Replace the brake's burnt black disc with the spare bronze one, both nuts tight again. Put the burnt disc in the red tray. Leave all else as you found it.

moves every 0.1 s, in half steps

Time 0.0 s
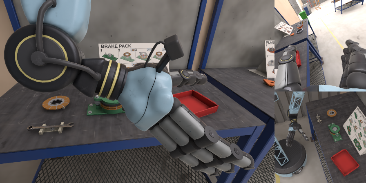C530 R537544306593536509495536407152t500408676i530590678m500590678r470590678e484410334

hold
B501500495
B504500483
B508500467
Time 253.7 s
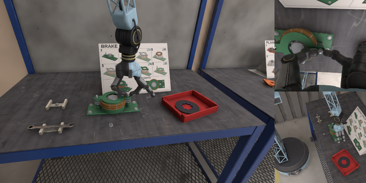C530 R494596406500600500595500530012t500483658i530622660m500519660r470622659e467423360

R500498500500418500500t500499500m500498499r500502499
R500500500500462500500t500501498i500499500m500494497r500497503
R502500499500512500500t500504497i500496503m500490495r500493506
R500500500498560501500t500505497i500493506m500491496r500490508
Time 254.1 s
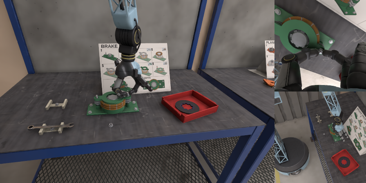C530 R494595406500600500582500558008t500484657i530618663m500516658r470621660e470423359

R499502498498590501500t500503499i500495504m500496499r500492506
R499502498500604500500m500495499r500493505
R499502498500608500500t500504498m500494498r500493505
R499502498500610500500m500493497r500493505
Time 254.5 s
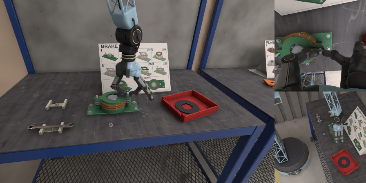C530 R494595406500600500600500494008t500484657i530613667m500515659r470612667e463424361

R499504498499610498500
R499504498497608499500t500505498i500498501m500492497r500496502
R499504498497606499500e455516514
R499504498500600500500t500506497i500497502m500491496r500497502
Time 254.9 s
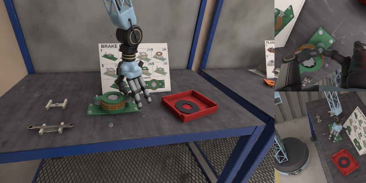C530 R494595406500600500568500427008t500484657i530611668m500515659r470605671e453426364

R499504498500586500500t500507497i500494504m500490496r500494503
R499504498500554500500
R499504498499524498500
Ri500497501r500496502
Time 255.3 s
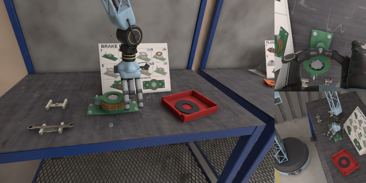C530 R494595406500600500532500405008t500484657i530606672m500515659r470599674e448427366

Ri500498501r500496502
Ri500497501r500496502
R500500500500500500500i500496502
hold
Ri500495502m500490495
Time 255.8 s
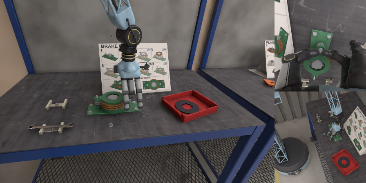C530 R494595406500600500531500405008t500484658i530600674m500515659r470595676e447427366

hold
R500500500
Ri500497501
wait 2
R499502498t500505497m500492496
R499504498t500502499i500501500m500497499
Rt500499500m500501500
R499502498498498501500
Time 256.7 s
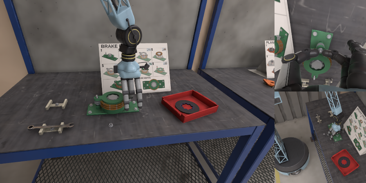C530 R494595406500600500532500405008t500484658i530595676m500515659r470595676e447427366

R498482497
R497462495500496500500t500499500m500501500
R495450487500490500500t500497500m500503500
R489458476500482500500t500492500i500513493m500507500r500513493
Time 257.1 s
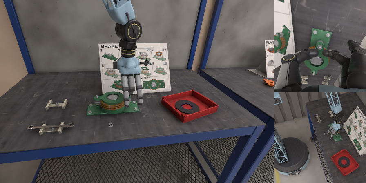C530 R493589404500600500535500406011t500483658i530595676m500517659r470595676e447422364

R484474468500472500500i500517491r500517491
R482490460500466500500i500516490m500503501r500517490
R479500454500462500500i500515489m500501501r500514490
R479500454500462500500i500513490r500510492
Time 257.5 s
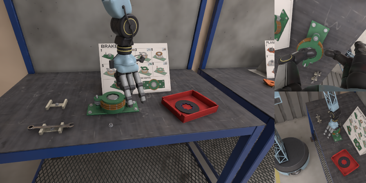C530 R490586397500600500555500416023t500476657i530614665m500522660r470614665e450414361

R478500453498462501500r500510492
R478498453498462501500i500505496
R478500453500462500500
R479500454500462500500
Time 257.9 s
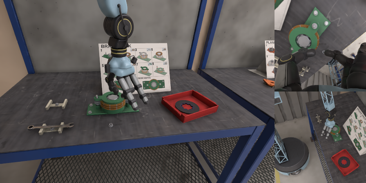C530 R485586388500600500576500435024t500475658i530624657m500523660r470624658e455409358

R479498454500462500500
R477500455499462503500
R478500453499462503500
R481500453500462500500
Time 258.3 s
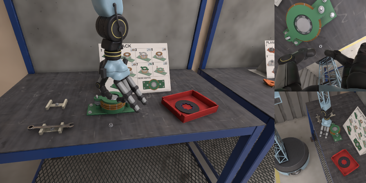C530 R481586378500600500591500457024t500475658i530624657m500523660r470624657e462405355

R482506460500466500500
R481518467500472500500
R489534476500480500500
R493548483498488501500
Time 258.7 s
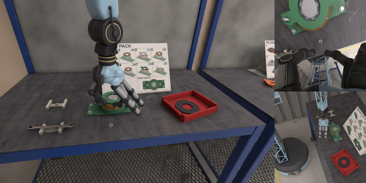C530 R477589371500600500597500477024t500475658i530624657m500523660r470624657e466406354

R498560492
R499568498
R501564502
R500552500
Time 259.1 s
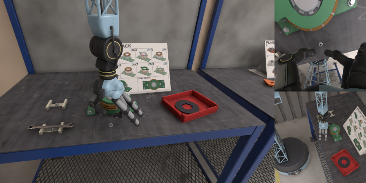C530 R477602370500600499598500479024t500475658i530624657m500523660r470624657e469418358

R500528500
R497510499
hold
hold
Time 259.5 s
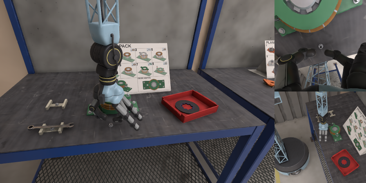C530 R477606370500600499598500479024t500475658i530624657m500523660r470624657e470422358

hold
R504516500502502499500
R507532501502506499500
R507538501
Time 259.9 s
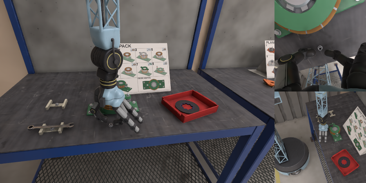C530 R478610371500600500597500477024t500475658i530624657m500523660r470624657e471425359

R504528503500504500500t500502500m500498500
R502516499t500505500m500495500
Rm500495500
Rt500504500m500495500
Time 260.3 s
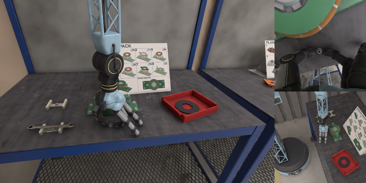C530 R478613371500600500597500476016t500479658i530624657m500518660r470624657e472429360

Rt500503500m500495500
Rt500503500m500495500
Rt500503500m500495500
Rt500504500m500495500
Rt500499500m500499500
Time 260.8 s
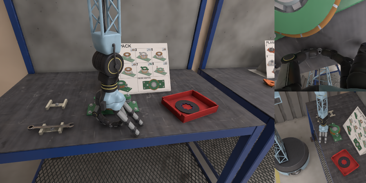C530 R478613371500600500597500476007t500482658i530624657m500513661r470624657e472428359

Rt500501499i500499501m500497498r500499501
Rt500502498i500495504m500495497r500495504
Ri500493506r500493506
R500492500t500503499i500493506m500495498r500493506
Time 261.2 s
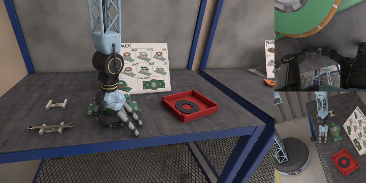C530 R478613371500600500597500476006t500482657i530620661m500512660r470620661e472428359

R500476500i500492506r500492506
R500450500t500504499i500494504m500495498r500494504
R499426498t500504498i500495504m500494497r500495504
R499412498i500492505r500492505
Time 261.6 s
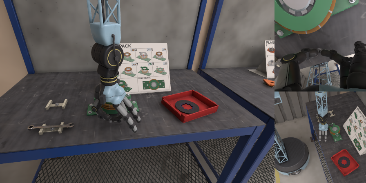C530 R478604371500600500597500476005t500482658i530612667m500511660r470612667e471420358

R498406501500500500500
R491420512500492500500
R476448527500480500500t500504498i500495503r500495503
R464476543498470501500i500494503r500494503
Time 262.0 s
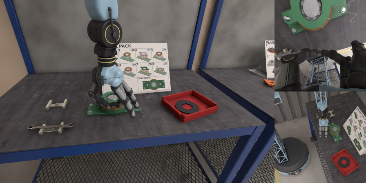C530 R476588373500600501598500481005t500482658i530604672m500511660r470604672e465405354

R457492554498464501500
R460498552500466500500
R466500542500472500500i500496502r500496501
R478500526500460500500
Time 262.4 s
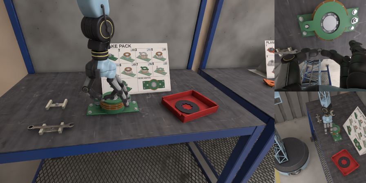C530 R469587383500600501600500504005t500482658i530599675m500511660r470598675e455406357

R491500512500430500500i500497501r500496501
R499500503502406499500
R502498499502396499500i500498500m500494497r500499501
R502498499500396500500
